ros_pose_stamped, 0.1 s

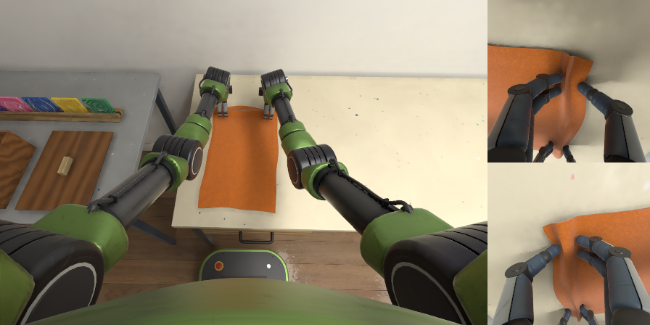R 737 -104 819, -5 0 -100, -100 7 5, 24, tips 0 -22 145, 12 19 146, -12 19 146. L 750 88 819, -5 0 -100, 100 -1 -5, 23, tips 0 22 145, 12 -18 146, -12 -18 146. Base. Head 0 63. Camera 97 0 1603, 45 0 -89, 0 -100 0
right_pose: {position: {x: 0.7375, y: -0.1036, z: 0.8189}, orientation: {x: 0.681, y: -0.732, z: -0.017, w: 0.016}}
right_gripper: {position: 0.0236}
right_thumb: {thumb_x: 0.0000, thumb_y: -0.0216, thumb_z: 0.1448}
right_index: {index_x: 0.0115, index_y: 0.0191, index_z: 0.1462}
right_middle: {middle_x: -0.0115, middle_y: 0.0192, middle_z: 0.1463}
left_pose: {position: {x: 0.7497, y: 0.0883, z: 0.8189}, orientation: {x: -0.709, y: -0.705, z: 0.017, w: 0.017}}
left_gripper: {position: 0.0226}
left_thumb: {thumb_x: 0.0000, thumb_y: 0.0218, thumb_z: 0.1447}
left_index: {index_x: 0.0115, index_y: -0.0179, index_z: 0.1465}
left_middle: {middle_x: -0.0115, middle_y: -0.0180, middle_z: 0.1464}
base: {forward: 0.0000, left: 0.0000, turn_left: 0.000}
head: {pan: 0.001, tilt: 1.100}

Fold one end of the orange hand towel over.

right_pose: {position: {x: 0.7313, y: -0.1036, z: 0.8139}, orientation: {x: 0.681, y: -0.731, z: -0.029, w: 0.029}}
right_gripper: {position: 0.0175}
right_thumb: {thumb_x: 0.0000, thumb_y: -0.0186, thumb_z: 0.1449}
right_index: {index_x: 0.0115, index_y: 0.0151, index_z: 0.1462}
right_middle: {middle_x: -0.0115, middle_y: 0.0152, middle_z: 0.1463}
left_pose: {position: {x: 0.7427, y: 0.0891, z: 0.8138}, orientation: {x: -0.708, y: -0.705, z: 0.030, w: 0.029}}
left_gripper: {position: 0.0162}
left_thumb: {thumb_x: 0.0000, thumb_y: 0.0188, thumb_z: 0.1457}
left_index: {index_x: 0.0115, index_y: -0.0129, index_z: 0.1465}
left_middle: {middle_x: -0.0115, middle_y: -0.0140, middle_z: 0.1464}
base: {forward: -0.0001, left: 0.0003, turn_left: 0.000}
